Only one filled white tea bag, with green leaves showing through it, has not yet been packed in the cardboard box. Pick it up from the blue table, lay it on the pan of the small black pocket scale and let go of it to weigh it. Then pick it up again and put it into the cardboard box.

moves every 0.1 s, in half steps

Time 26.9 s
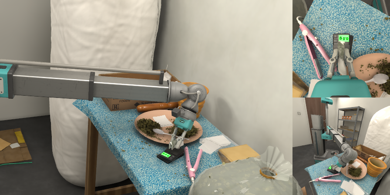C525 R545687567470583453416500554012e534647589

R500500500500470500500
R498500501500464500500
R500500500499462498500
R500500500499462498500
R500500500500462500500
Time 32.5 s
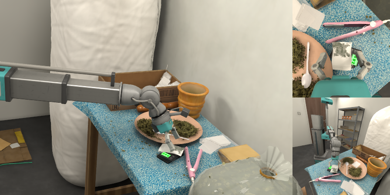C525 R545687567555582485473500404070e494647575

R504514499505506516500
R504516499507506518500
R504514499505504516500
R502510499503502513500
R500506500502500509500
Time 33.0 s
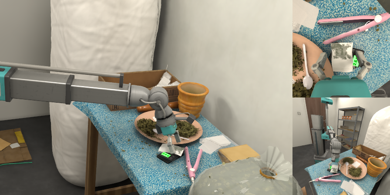C525 R546690566543589486469500405070e501647574

hold
hold
R500500500500500500482
hold
hold
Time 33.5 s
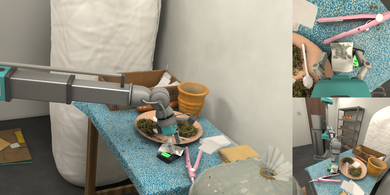C525 R546691566540591487469500405066e502647574

hold
hold
hold
R500500500500500500464
R500498500500500497500
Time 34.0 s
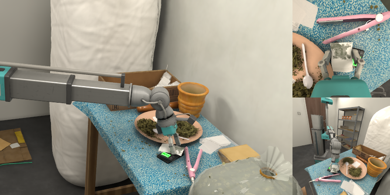C525 R546691566540591487469500405051e502647574

R500496500498500494500
R500496500498500494500
R501496502498500494500
R501496502499500493500
R501496502499500493500
